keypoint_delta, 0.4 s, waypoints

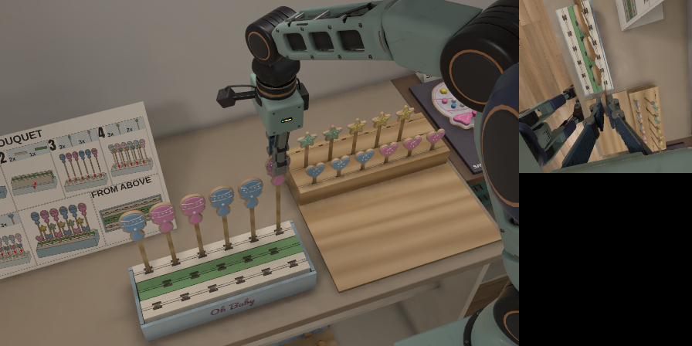R 5 800 708, 0 100 1, -32 -1 95, 8. Base. Camera 1095, -3 76 65, 100 3 0

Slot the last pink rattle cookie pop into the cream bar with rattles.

R500504500499501504502501496 B500500500
